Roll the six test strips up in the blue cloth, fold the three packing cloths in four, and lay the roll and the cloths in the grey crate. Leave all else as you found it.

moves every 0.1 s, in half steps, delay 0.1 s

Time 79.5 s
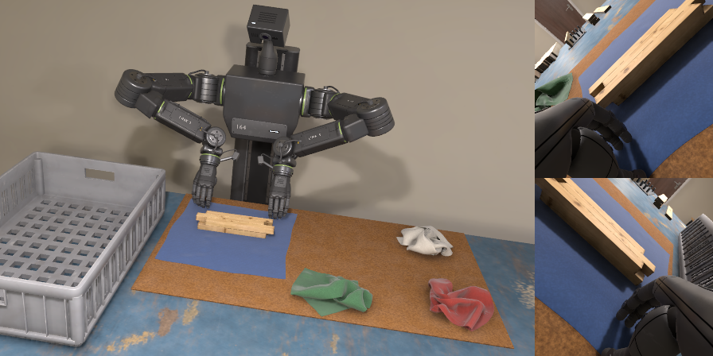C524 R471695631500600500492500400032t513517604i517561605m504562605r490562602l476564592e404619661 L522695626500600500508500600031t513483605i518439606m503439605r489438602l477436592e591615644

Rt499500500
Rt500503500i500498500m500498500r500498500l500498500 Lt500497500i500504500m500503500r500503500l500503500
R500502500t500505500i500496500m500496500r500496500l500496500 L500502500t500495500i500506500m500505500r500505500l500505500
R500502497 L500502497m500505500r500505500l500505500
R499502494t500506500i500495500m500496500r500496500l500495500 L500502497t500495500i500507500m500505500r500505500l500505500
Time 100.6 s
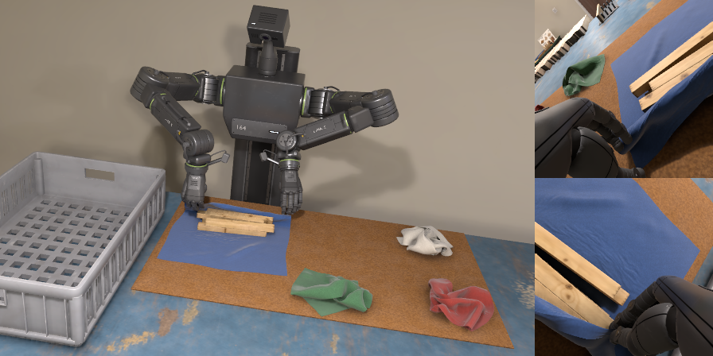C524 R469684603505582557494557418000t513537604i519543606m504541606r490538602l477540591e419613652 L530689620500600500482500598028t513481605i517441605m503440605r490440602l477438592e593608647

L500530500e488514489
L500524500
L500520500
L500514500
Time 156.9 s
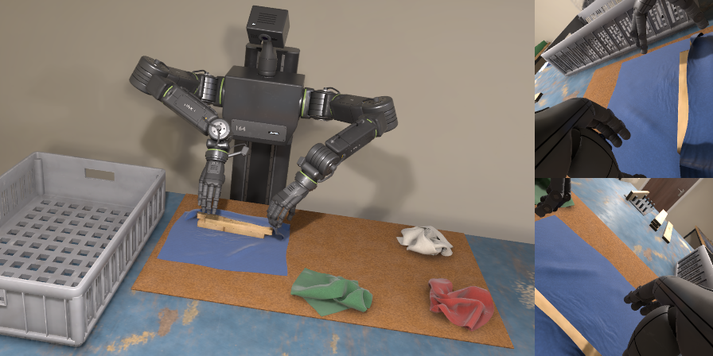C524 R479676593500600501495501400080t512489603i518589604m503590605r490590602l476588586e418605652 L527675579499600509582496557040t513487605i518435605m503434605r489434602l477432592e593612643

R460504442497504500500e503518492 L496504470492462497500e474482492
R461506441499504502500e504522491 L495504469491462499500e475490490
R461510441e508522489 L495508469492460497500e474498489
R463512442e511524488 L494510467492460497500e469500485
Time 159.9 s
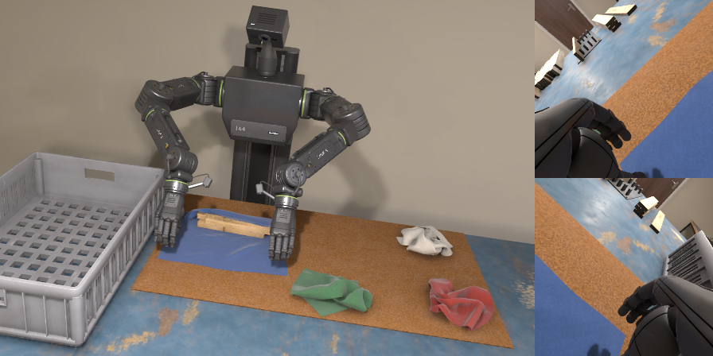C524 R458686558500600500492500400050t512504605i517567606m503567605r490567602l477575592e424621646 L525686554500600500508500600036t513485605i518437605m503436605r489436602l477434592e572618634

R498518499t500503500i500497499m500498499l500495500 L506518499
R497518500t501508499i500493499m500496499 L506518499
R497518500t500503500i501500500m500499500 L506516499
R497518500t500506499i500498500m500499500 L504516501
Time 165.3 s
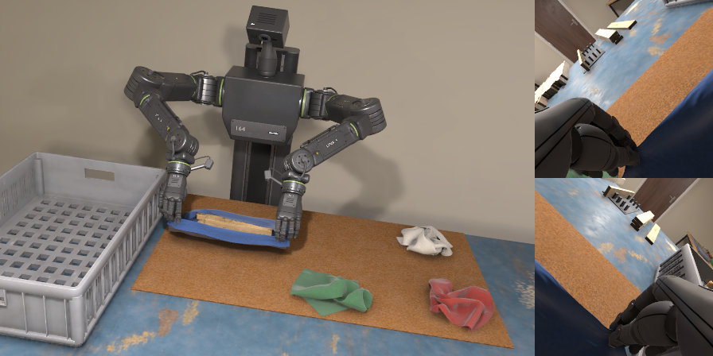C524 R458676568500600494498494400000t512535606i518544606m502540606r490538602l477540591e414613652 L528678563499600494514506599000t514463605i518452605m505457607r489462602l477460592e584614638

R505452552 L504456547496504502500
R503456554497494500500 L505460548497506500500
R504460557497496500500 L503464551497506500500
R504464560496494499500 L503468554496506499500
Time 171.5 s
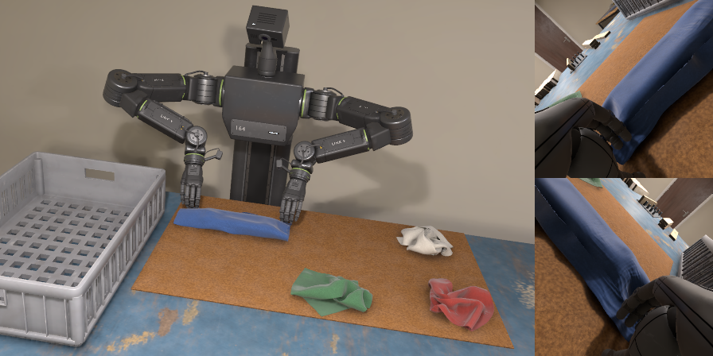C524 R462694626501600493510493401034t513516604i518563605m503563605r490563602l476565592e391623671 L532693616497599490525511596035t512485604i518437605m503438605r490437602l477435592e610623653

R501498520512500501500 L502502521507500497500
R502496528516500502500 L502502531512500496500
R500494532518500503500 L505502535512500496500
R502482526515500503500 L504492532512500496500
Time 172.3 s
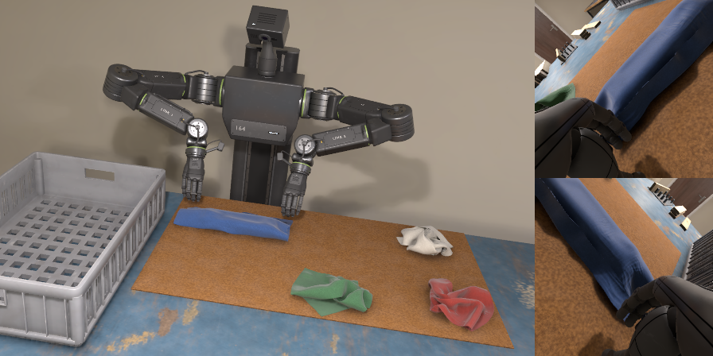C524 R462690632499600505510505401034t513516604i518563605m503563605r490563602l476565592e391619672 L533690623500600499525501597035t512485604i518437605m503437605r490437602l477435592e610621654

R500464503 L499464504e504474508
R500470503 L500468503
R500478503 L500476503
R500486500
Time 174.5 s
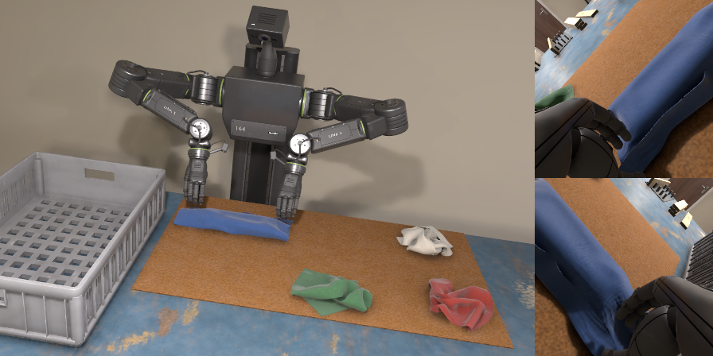C524 R466686618499600509506509401034t513516604i518563605m503563605r490563602l476565592e398613664 L529687612502600509521491597035t512485604i518437605m503437605r490437602l477435592e603616649

R500538514 L503528527
R502528526 L503522534
R502516538 L504516540
R503508544 L503514541
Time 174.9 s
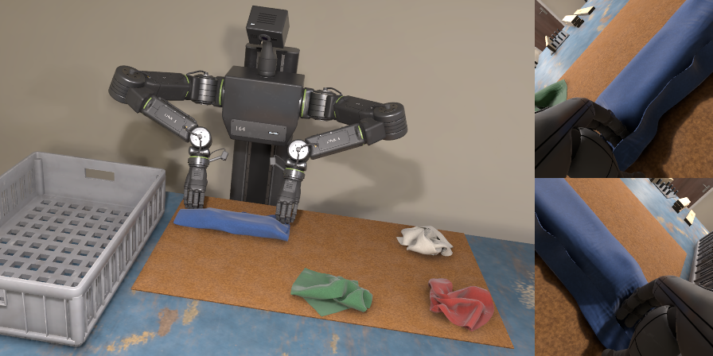C524 R466693620499600509506509401034t513516604i518563605m503563605r490563602l476565592e398617663 L529692615502600508521492597035t512485604i518437605m503438605r490437602l477435592e603619648

R504504547 L503508544
R504504547 L503504544
R504500547 L504498542
R503490541e495494507 L502488536
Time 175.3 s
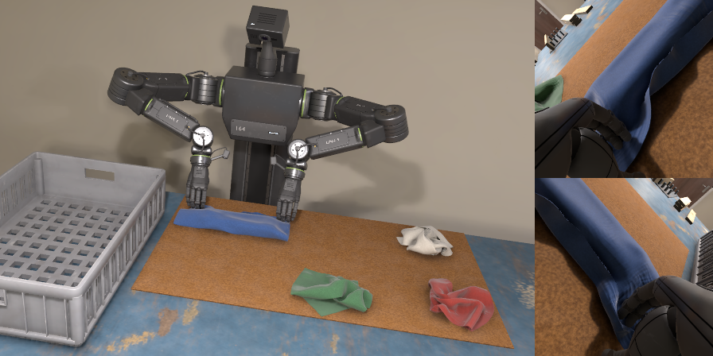C524 R466694627499600509506509401034t513516604i518563605m503563605r490563602l476565592e397619664 L530694623502600508521492597035t512485604i518437605m503438605r490437602l477435592e605621649

R503480534e497486508 L500474527e508482506
R502468521e497478508 L500464517e504474508
R502460511e496476509 L501460508
R500456503e497474510 L499460504
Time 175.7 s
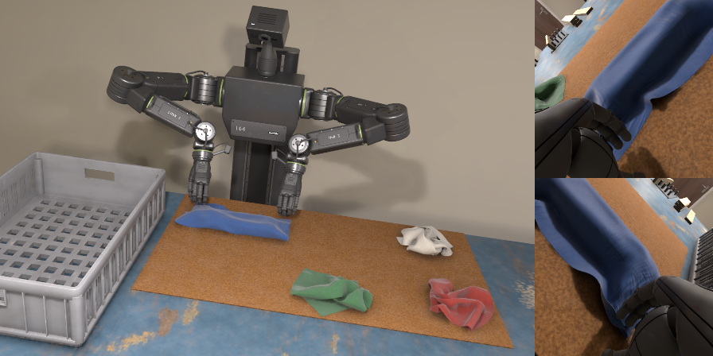C524 R467692633499600509506509401034t513516604i518563605m503563605r490563602l476565592e396618666 L530691627502600508521492597035t512485604i518437605m503438605r490437602l477435592e606619650

R500456500e494474513 L500460503
R500464500e499480509 L500466503
R500472503 L500474503
R500484503 L500484503
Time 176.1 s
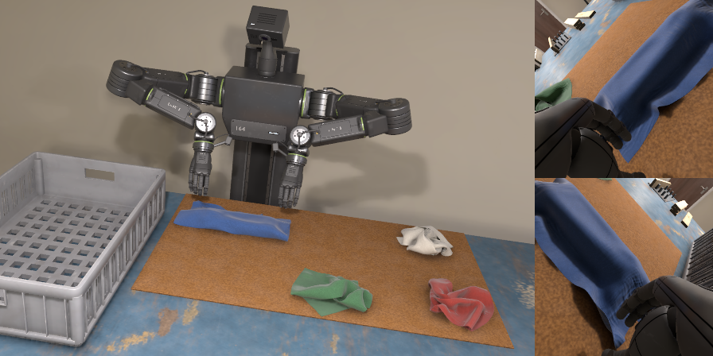C524 R467685633499600509506509401034t513516604i518563605m503563605r490563602l476565592e395613668 L530685628502600508521492597035t512485604i518437605m503438605r490437602l477435592e607615652

hold
hold
hold
R499494502498498499500 L498488499497500500500
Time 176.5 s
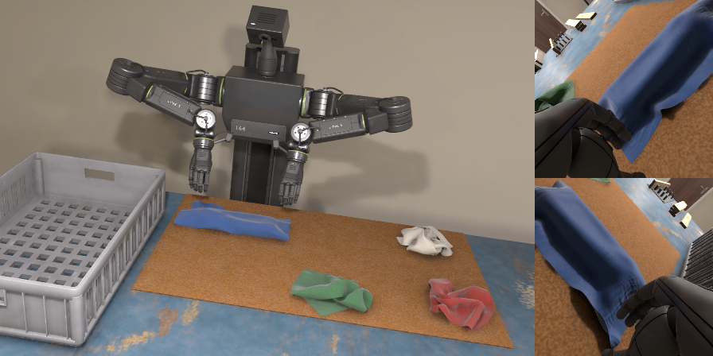C524 R467683633499600509506509401034t513516604i518563605m503563605r490563602l476565592e395612668 L530683628502600508521491597035t512485604i518437605m503438605r490437602l477435592e607614653

R496488499 L495474497496498502500
R493478500496494499500 L488454489492494501500
R488470499494492501500 L481440482489492502500e478456497
R484460498493490500500 L466440461489492502500e458442487
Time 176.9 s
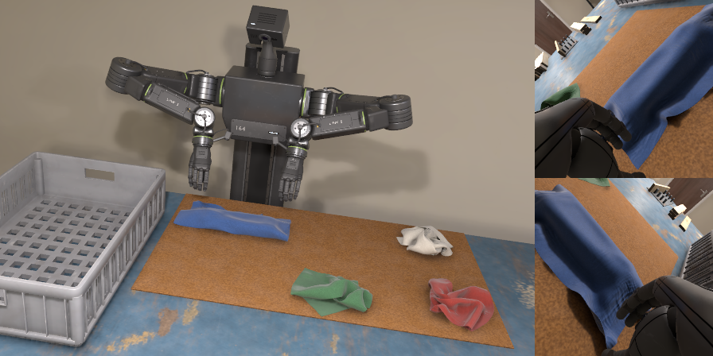C524 R466681633500600508508508401034t513516604i518563605m503563605r490563602l476565592e394612670 L529678627501600505519494598035t512485604i518437605m503438605r490437602l477435592e607612653

R481454496491488499500 L453448442489492502500e443446477
R477452494491486499500 L443466425494492501500
R474454492491484499500 L439480417497492500500
R473462490494482498500 L438488412
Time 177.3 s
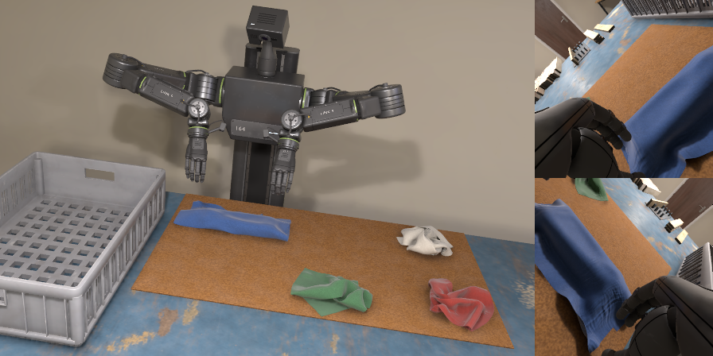C524 R463673632500600503516503401034t513516604i518563605m503563605r490563602l476565592e390610676 L521670616500600501515499599035t512485604i518437605m503438605r490437602l477435592e599604649

R474472492496482499500 L438492412497494500500
R476482493498484499500 L441494417497494500500e428502464
R477490491497484500500 L447496423e432504469
R480494493500486500500 L453496432499496502500e440506474
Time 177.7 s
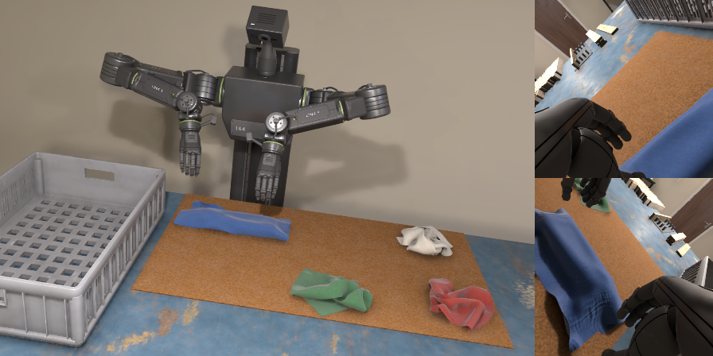C524 R458668630500600500526500403034t513516604i518563605m503563605r490563602l476565592e385611684 L511669601501600501511499599035t512485604i518437605m503438605r490437602l477435592e586604642

R483496496500488500500 L458496441499496502500e445510478
R486496495500490500500 L466496451
R490496497500492500500 L473496459
R491498499500494500500 L480496469497498500500
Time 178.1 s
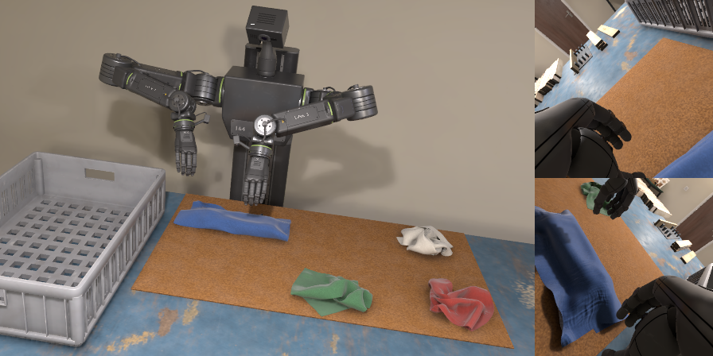C524 R455668629500600500533500406034t513516604i518563605m503563605r490563602l476565592e383613688 L503668591500600501509499600035t512485604i518437605m503438605r490437602l477435592e576604639

R494498498500496500500 L486498478
R497498500
hold
hold
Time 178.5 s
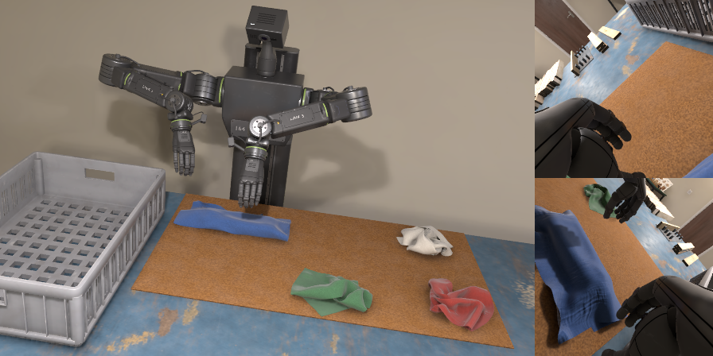C524 R454668628500600500535500406034t513516604i518563605m503563605r490563602l476565592e382614690 L501668587500600500508500600035t512485604i518437605m503438605r490437602l477435592e572606637

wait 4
L504498501
hold
hold
hold
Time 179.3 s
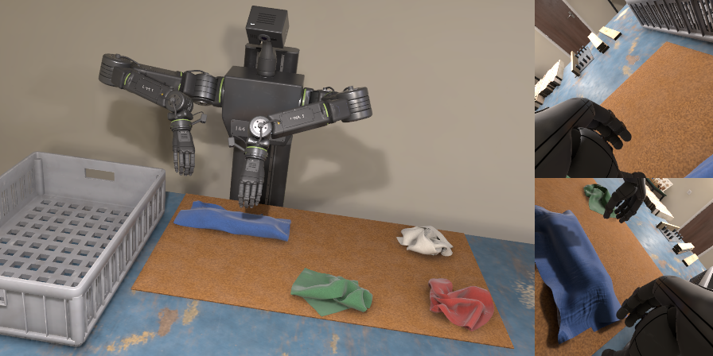C524 R454668628500600500535500406034t513516604i518563605m503563605r490563602l476565592e382614690 L501668587500600500508500600035t512485604i518437605m503438605r490437602l477435592e573606637

hold
B501503500
B502511500
B504524500
B507537500
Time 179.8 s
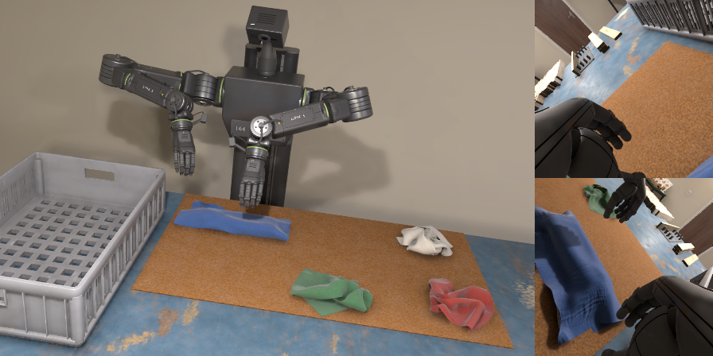C524 R455668628501600500535500406034t513516604i518563605m503563605r490563602l476565592e383614690 L502668587501600500508500600035t512485604i518437605m503438605r490437602l477435592e574606637

B509549500
L507500500 B511557501
B511563501
B512566501
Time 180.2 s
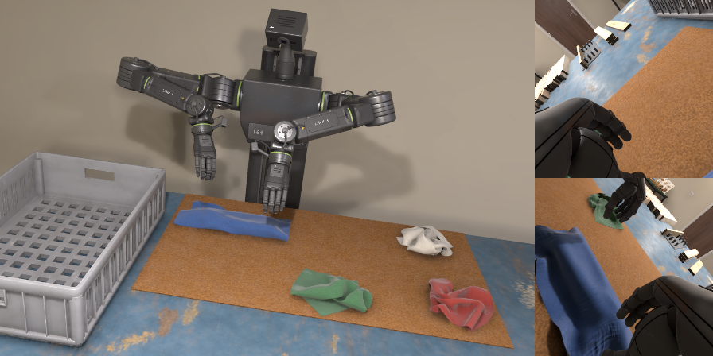C524 R474668623500600500535500406034t513516604i518563605m503563605r490563602l476565592e402614684 L521668581500600500508500600035t512485604i518437605m503438605r490437602l477435592e593606632

B512566500
B512564500
B511559500
B509551501
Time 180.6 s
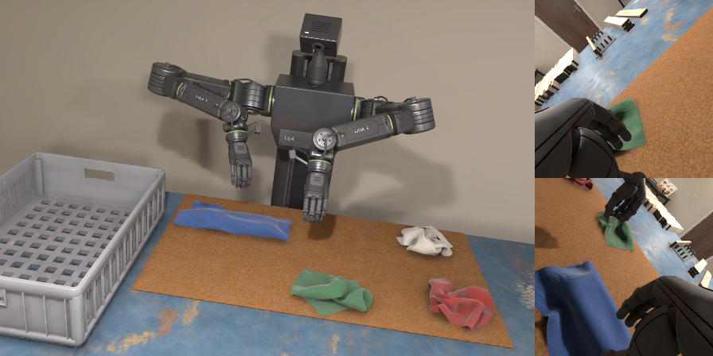C524 R500668616500600500535500406034t513516604i518563605m503563605r490563602l476565592e428614678 L547668575500600500508500600035t512485604i518437605m503438605r490437602l477435592e619606625

B508540501
B505529500
B503516500
hold
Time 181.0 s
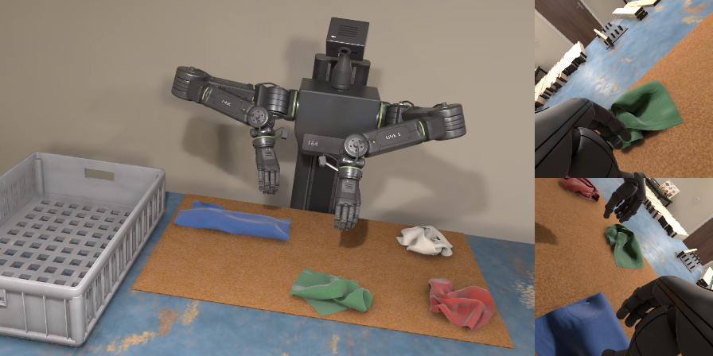C524 R518668611500600500535500406034t513516604i518563605m503563605r490563602l476565592e445614673 L566668570500600500508500600035t512485604i518437605m503438605r490437602l477435592e636606620

hold
hold
hold
hold
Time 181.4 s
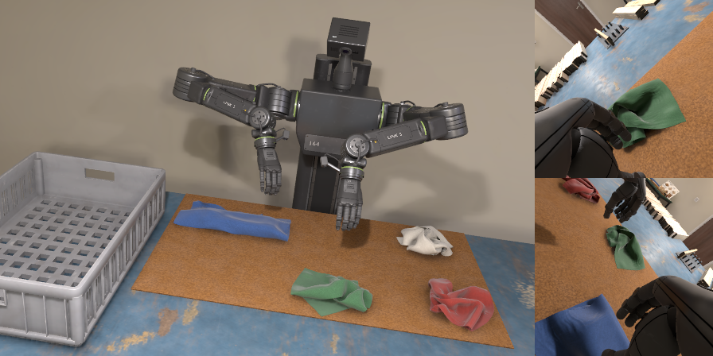C524 R518668611500600500535500406034t513516604i518563605m503563605r490563602l476565592e446614672 L566668570500600500508500600035t512485604i518437605m503438605r490437602l477435592e637606620

L497506493i500499500m500499500r500499500l500499500
L486512485500498500500
L469524471500496500500
L458534458500494500500
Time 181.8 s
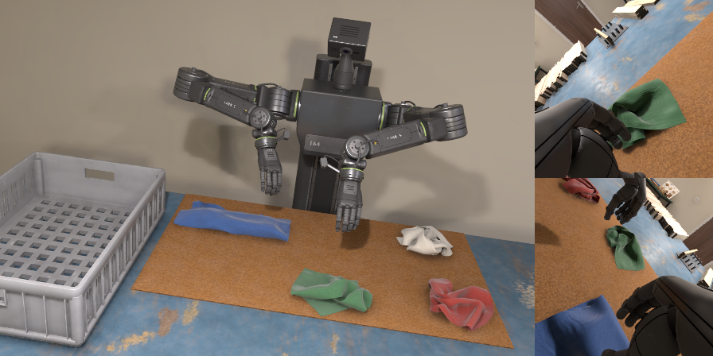C524 R519668611500600500535500406034t513516604i518563605m503563605r490563602l476565592e446614672 L565669568500600500508500600035t512485604i518437605m503437605r490437602l477434592e636606620

L451542448500492500500
L446546445499492502500
L449544447499492502500
L455540453
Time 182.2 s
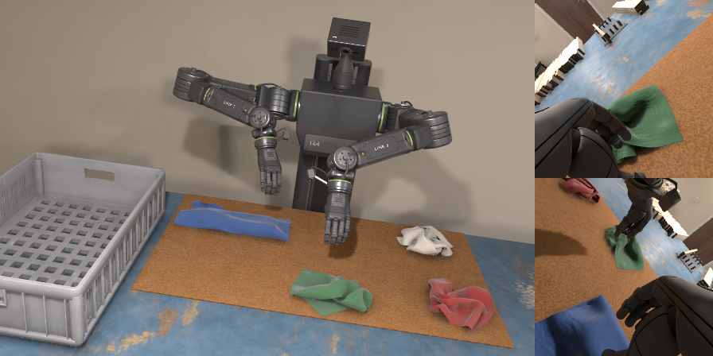C524 R519668611500600500535500406034t513516604i518563605m503563605r490563602l476565592e446614672 L557675560500600501504499600036t512485604i518436605m503437605r490436602l477434592e625613616

L462532461497494500500
L469526468
L477518477497496500500
L484514484
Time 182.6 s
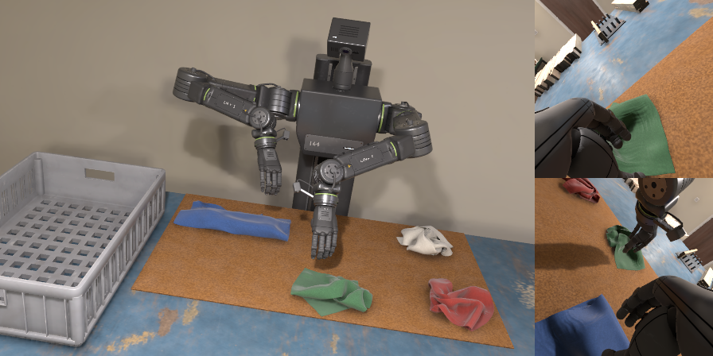C524 R519668611500600500535500406034t513516604i518563605m503563605r490563602l476565592e446614672 L550682553500600500500500600036t512485604i518436605m503437605r490436602l477434592e613620615

hold
hold
hold
hold
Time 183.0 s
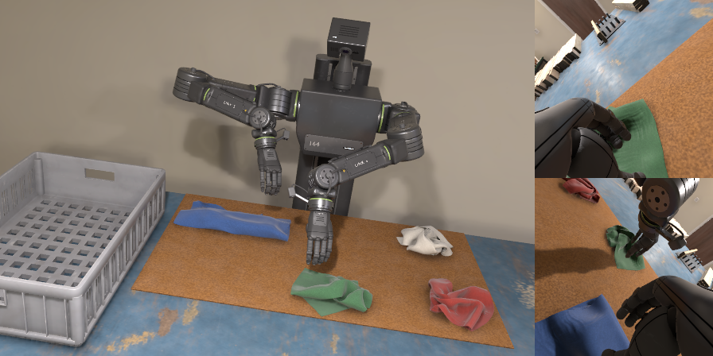C524 R519668611500600500535500406034t513516604i518563605m503563605r490563602l476565592e446614672 L547683550500600500499500600036t512485604i518436605m503437605r490436602l477434592e610623616

L503510500
L501522498e487510501
L500536497
L500542497
L500544497
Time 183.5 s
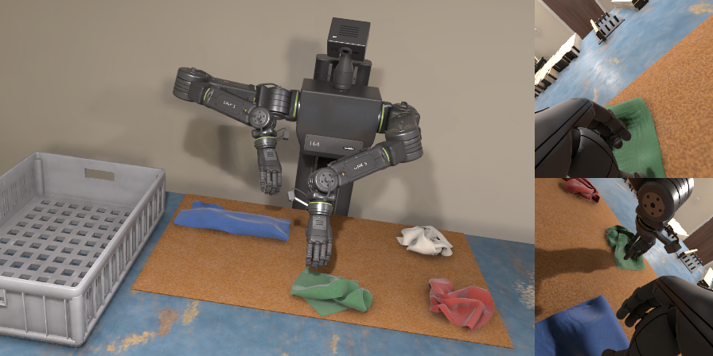C524 R519668611500600500535500406034t513516604i518563605m503563605r490563602l476565592e446614672 L547687550500600500499500600036t512485604i518436605m503437605r490436602l477434592e608624616

Re501498498 L501542498e493546500
L500532500e493542500
L502526501e497538500
hold
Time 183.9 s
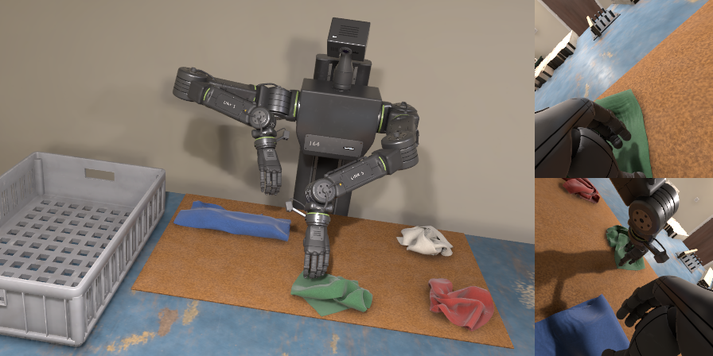C524 R519668611500600500535500406034t513516604i518563605m503563605r490563602l476565592e447614672 L547694549500600500499500600036t512485604i518436605m503437605r490436602l477434592e607630616

hold
Lt501500500
Lt501501500
hold
Lt501498500i500503500m500503500r500502500l500503500
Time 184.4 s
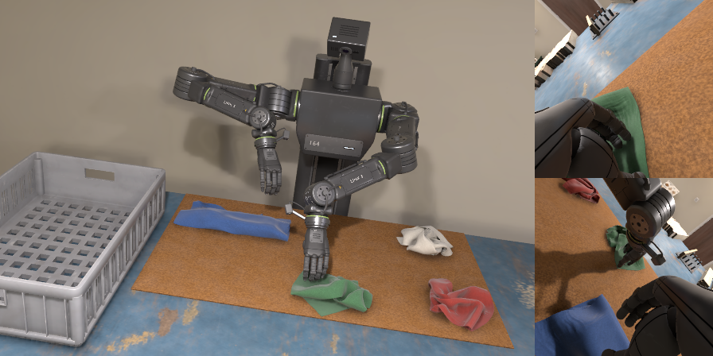C524 R519668611500600500535500406034t513516604i518563605m503563605r490563602l476565592e447613672 L547695549500600500499500600036t512485604i518436605m503437605r490436602l477434592e607632616

Lt500496500i500505500m500505500r500505500l500505500
Ll500505500
Lt500495500i500505500m500505500r500505500l500505500
Li500506500m500505500r500504500l500505500
Lt501495500i500506500m500505500r500504500l500505500
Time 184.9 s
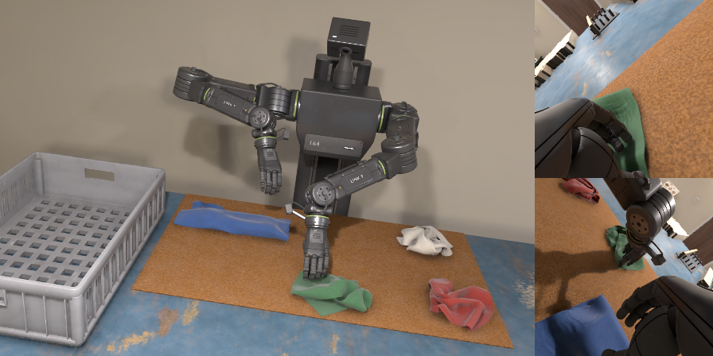C524 R519668611500600500535500406034t513516604i518563605m503563605r490563602l476565592e447613672 L547695549500600499499501600029t512483604i518440606m503442605r490442602l476441592e607632616

Lt501495500i500506500m500505500r500504500l500505500
Lt500495500i500507499m500505500r500504500l500505500
Lt500495500i500503499m500505500r500504500l501506500
Lt500495500m500505500r500504500l501506500
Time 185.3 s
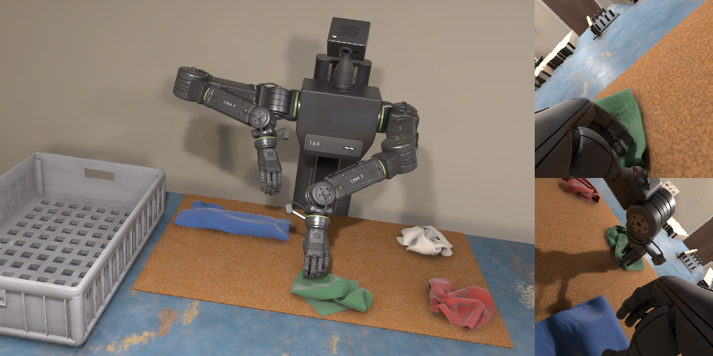C524 R519668611500600500535500406034t513516604i518563605m503563605r490563602l476565592e447613672 L547695549500600499499501600020t512479605i518445606m503448605r490447602l476447592e607632616

Lt500495500m500505500r500504500l500506500
Lt500494500m500506500r500504500l500505500
L503506500t500493500m500506500r500505500l500505500
Lt500497499m500506499r500505500l500506500
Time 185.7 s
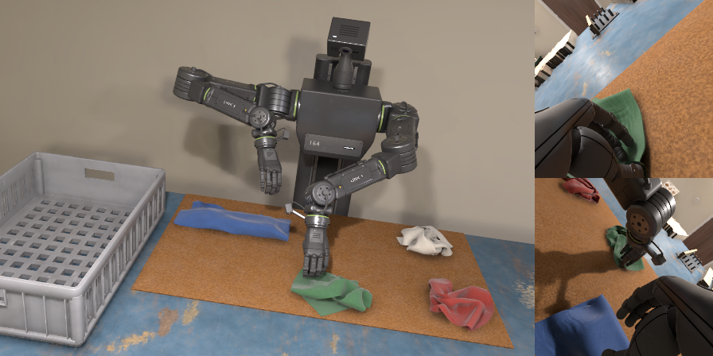C524 R519668611500600500535500406034t513516604i518563605m503563605r490563602l476565592e447613672 L547695549500600500499500600014t512477605i518445605m503454606r490452602l477454592e607632616

Lm500506499r500505500l500505500
L503506500500500500500t501492498m500501499r500502500l500499500
Lt501487497i500503499m500500499l501496500
Lt501483496i500505499m501501499
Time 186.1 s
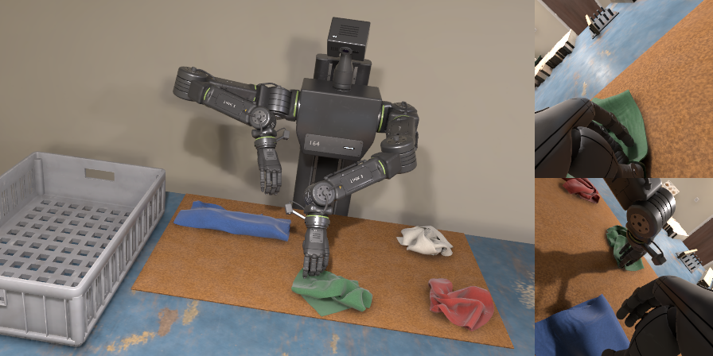C524 R519668611500600500535500406034t513516604i518563605m503563605r490563602l476565592e447613672 L547695549500600500499500600011t512475605i518445605m503459605r490457602l477458592e607633616

hold
hold
hold
Ll500501500
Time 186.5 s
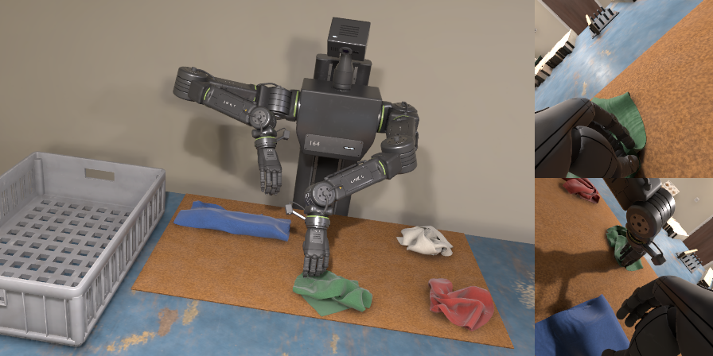C524 R519668611500600500535500406034t513516604i518563605m503563605r490563602l476565592e447613672 L547695549500600500499500600001t513468603i518449604m504458605r490457602l477455592e607633616

L502502501e502512501
Le500518500
L503502500
hold
L503504500m500503499
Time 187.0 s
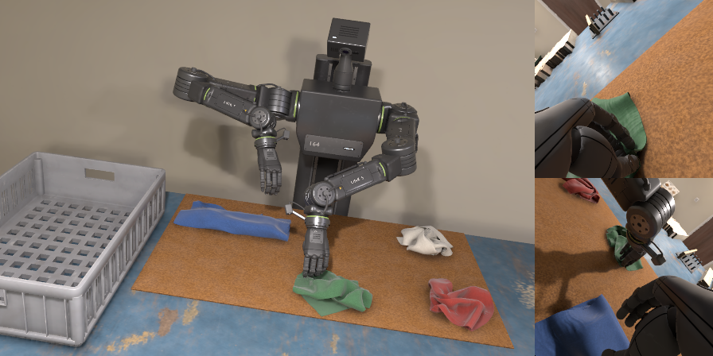C524 R519668611500600500535500406034t513516604i518563605m503563605r490563602l476565592e447614672 L547695549500600500499500600001t513467603i518449604m504458605r490457602l477456592e607634616

hold
hold
hold
L503502500
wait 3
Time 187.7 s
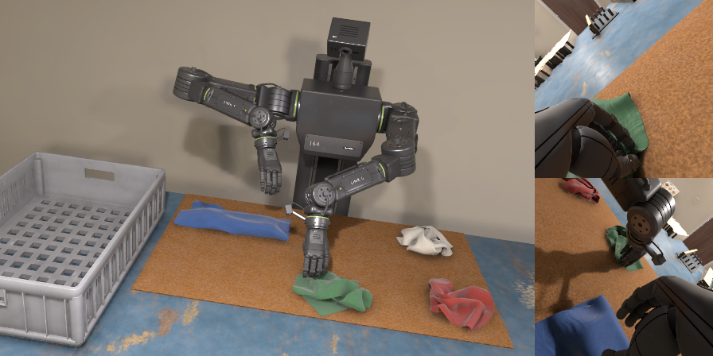C524 R519668611500600500535500406034t513516604i518563605m503563605r490563602l476565592e447614672 L547695548500600500500500600000t513467603i518450604m504459605r490457602l477456592e607635616

L503502500
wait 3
L504492505t501487495i499504499m500504498
L506480509500502500500t502483493i499506498m500505498
L508462516500504500500r500501500
L511450525500506500500t501486494i500505498m501506497l500501500
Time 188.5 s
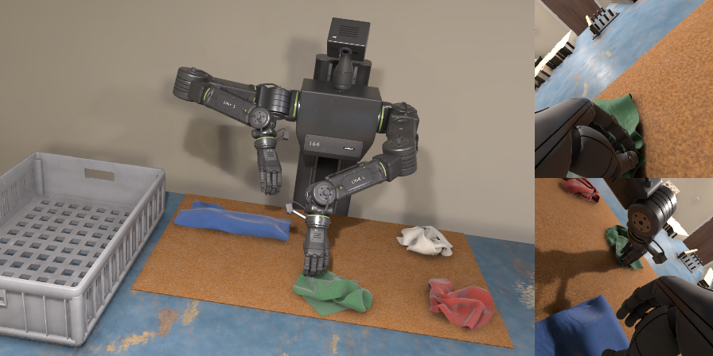C524 R519668611500600500535500406034t513516604i518563605m503563605r490563602l476565592e447614672 L547694549500600500500500600000t514463602i517451604m503458605r490457602l477456592e608634616

L515448538500510500500t501486494i500506498m501506497
L521454547500512500500
L525466555500516500500m500507497
L527476558502518501500r500501500
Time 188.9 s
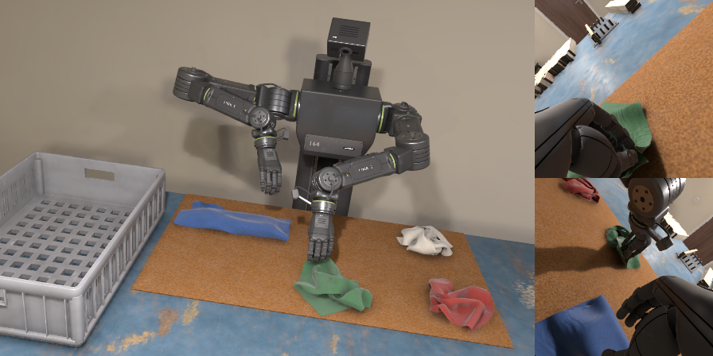C524 R519668611500600500535500406034t513516604i518563605m503563605r490563602l476565592e447614672 L550686555500600500506500600000t514462602i518451604m504458605r490458602l477456592e616628615

L529482560502520501500l500501500
L528486561502520501500t501486494i500508498e563482505
L529488562500520500500m501506497e559478507
L529488562500520500500r500501500
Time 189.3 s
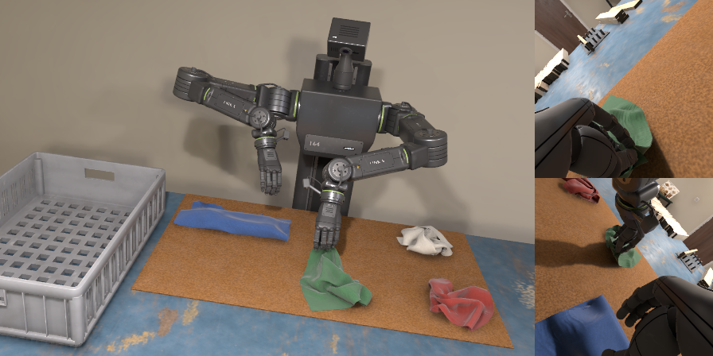C524 R519668611500600500535500406034t513516604i518563605m503563605r490563602l476565592e446614672 L554683565499600499517501599000t515461602i518450605m503460605r490459602l477457592e627625615

L532490562501520498500t500486493i499509497m501507497l500501500
L534490559503520500500r500502500
L537492558503520500500t500485493
L540492555502522501500l500501500
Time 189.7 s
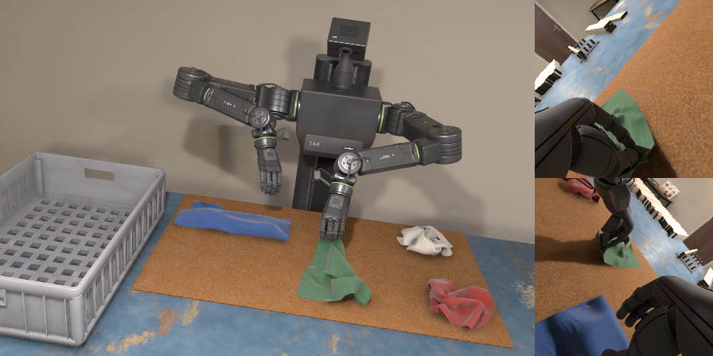C524 R519668611500600500535500406034t513516604i518563605m503563605r490563602l476565592e447614672 L559681575500600499529501596000t515461603i518450605m502462605r490460602l477458592e637622616

L543494553500522500500
L549496549500522500500
L551498546501522498500
L553498543503524500500i499510497e562490529
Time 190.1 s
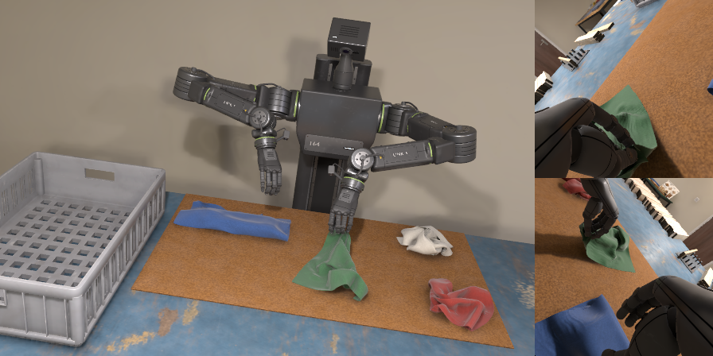C524 R519668611500600500535500406034t513516604i518563605m503563605r490563602l476565592e446614672 L567680583499600499541501591000t515461603i518450605m502462605r490461602l477459592e648621620

L553498543503524500500e563492532
L554500541500524500500m502506497
L554500541500522500500i500510496l500501500
L554500541500522500500r500501500
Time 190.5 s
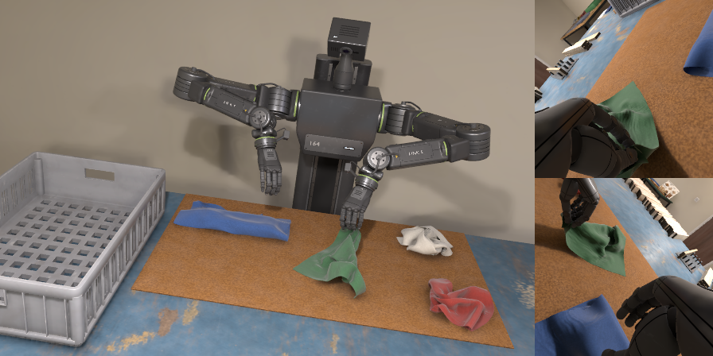C524 R519668611500600500535500406034t513516604i518563605m503563605r490563602l476565592e446613672 L576680590500600500553501585000t515461603i517450605m504461606r490461602l477459592e660620625

L553498543500522500500
L552500541501522498500
L548500536501520498500
L540500531503518500500
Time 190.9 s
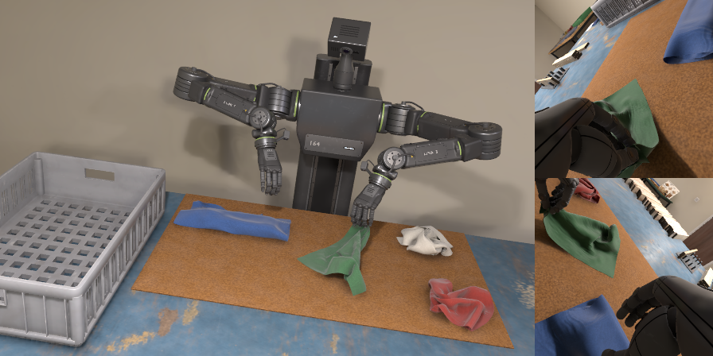C524 R519668611500600500535500406034t513516604i518563605m503563605r490563602l476565592e447613672 L585680597500600499564501577000t516461603i519450605m505461606r490462602l477460592e671621633

L531498525502514501500t499485493
L522498518500510500500
L515500510
L505500506
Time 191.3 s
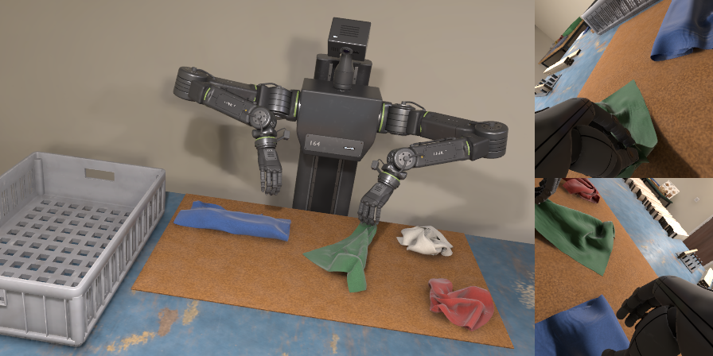C524 R519668611500600500535500406034t513516604i518563605m503563605r490563602l476565592e447613672 L590680601500600500570501572000t516461603i519450605m505461606r490462602l477460592e677621639

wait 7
L499500502
hold
hold
hold
R504500498500496500500t500499500i500501500m500501500r500501500l500501500
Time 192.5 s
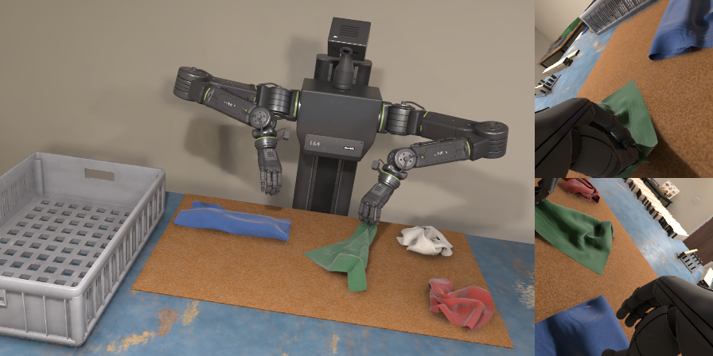C524 R519668611500600500535500406034t513516604i518563605m503563605r490563602l476565592e447613672 L590680601500600500570500571000t516461603i519450605m505461606r490462602l477460592e678622639

R509502491500492500500
R516504484500484500500
R522506476500476500500
R528508468500470500500
